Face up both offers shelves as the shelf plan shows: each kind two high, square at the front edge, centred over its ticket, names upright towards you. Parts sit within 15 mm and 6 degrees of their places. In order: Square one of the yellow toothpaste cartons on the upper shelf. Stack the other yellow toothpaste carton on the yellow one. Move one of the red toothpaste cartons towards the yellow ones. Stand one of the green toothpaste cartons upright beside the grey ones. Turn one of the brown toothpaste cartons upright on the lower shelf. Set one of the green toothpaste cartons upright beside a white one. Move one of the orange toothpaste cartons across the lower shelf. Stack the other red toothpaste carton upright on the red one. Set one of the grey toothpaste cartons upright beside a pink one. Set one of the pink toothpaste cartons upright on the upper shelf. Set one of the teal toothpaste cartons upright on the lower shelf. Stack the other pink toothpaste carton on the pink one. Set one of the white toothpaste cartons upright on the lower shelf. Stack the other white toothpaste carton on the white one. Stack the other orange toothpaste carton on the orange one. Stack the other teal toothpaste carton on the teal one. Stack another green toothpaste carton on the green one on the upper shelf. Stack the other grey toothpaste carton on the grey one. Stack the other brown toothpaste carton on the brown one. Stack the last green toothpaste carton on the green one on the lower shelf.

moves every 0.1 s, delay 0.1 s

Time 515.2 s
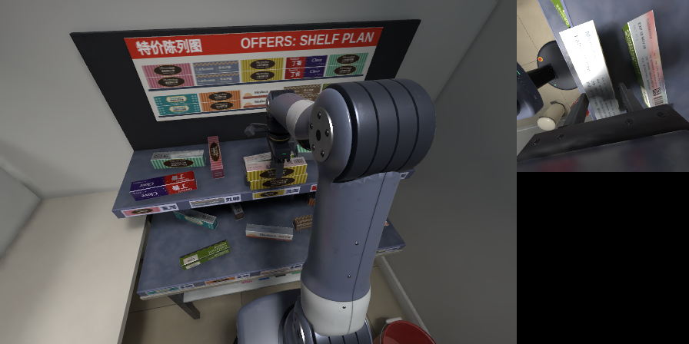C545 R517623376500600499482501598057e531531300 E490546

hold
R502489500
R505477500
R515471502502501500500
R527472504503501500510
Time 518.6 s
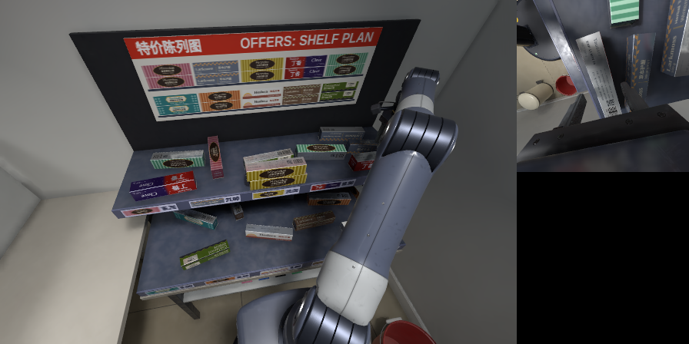C545 R613620400499600500483500599067e571556328 E490546

R500527500
R500523499
R500516499
R500507499
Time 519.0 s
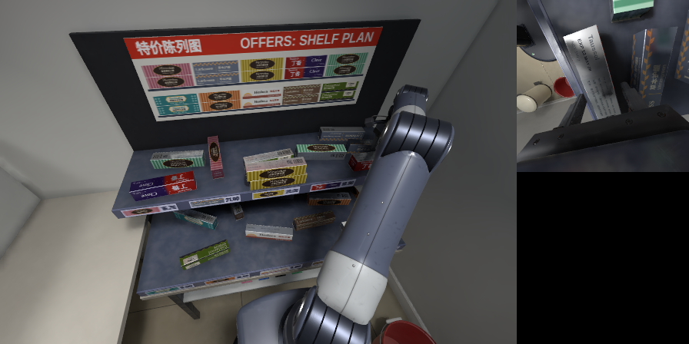C545 R613631400499600499483500599067e572558329 E490546

R499502499
hold
R500499499500500500460
R500499499500500500460
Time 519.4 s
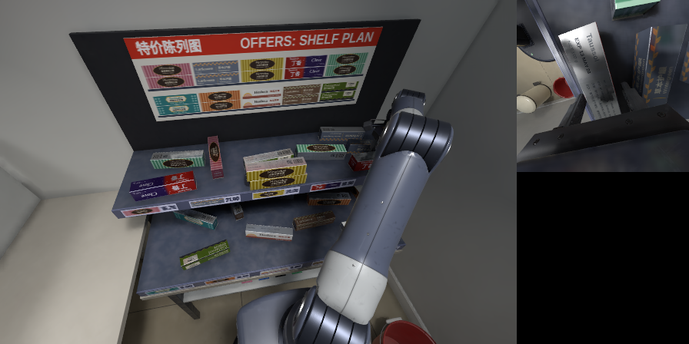C545 R613634400499600500483500599067e572558329 E490546

R500499499500500500460
R499499499500500500460
R499499499500500500460
R499500499500500500490
